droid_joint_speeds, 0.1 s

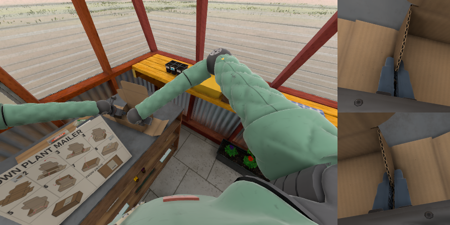R joints 90 16 -120 112 54 -87 141, 668 11 829, 44 -31 -84, -59 -81 -1, 5. L joints 87 50 -117 108 51 -34 44, 794 198 823, 46 -33 -82, -58 -81 0, 3. Torso joints 719. Base. Head -13 47. Camera 142 -14 1477, 66 -15 -74, -22 -98 0

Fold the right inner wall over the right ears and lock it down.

[0.13, 0.08, -0.05, -0.05, 0.05, 0.14, -0.17, 0.93, -0.01, 0.00, 0.00, 0.00, -0.01, 0.00, 0.01, 1.00, 0.004, 0.000, 0.000, 0.00, 0.00, 0.00]
